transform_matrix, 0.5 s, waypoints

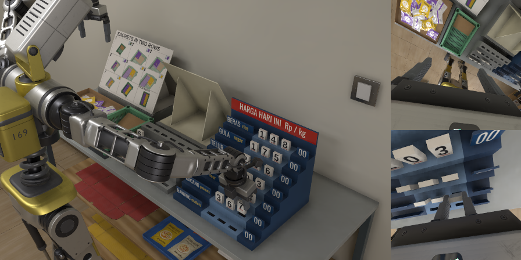R 394 -534 101, 26 0 -97, 1 -100 0, 29. L 403 221 469, 0 0 -100, 30 -95 0, 110. Base. Camera -445 -1208 1043, 59 61 -53, 71 -70 -2
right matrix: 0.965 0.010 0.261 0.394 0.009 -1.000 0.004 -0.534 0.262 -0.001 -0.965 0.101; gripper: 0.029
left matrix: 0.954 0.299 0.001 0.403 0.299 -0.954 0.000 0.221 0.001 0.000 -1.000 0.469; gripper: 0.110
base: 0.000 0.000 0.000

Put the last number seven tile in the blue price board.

right matrix: 0.964 0.011 0.264 0.396 0.009 -1.000 0.008 -0.534 0.264 -0.005 -0.964 0.081; gripper: 0.019
left matrix: 0.954 0.299 0.001 0.403 0.299 -0.954 0.000 0.220 0.001 0.000 -1.000 0.470
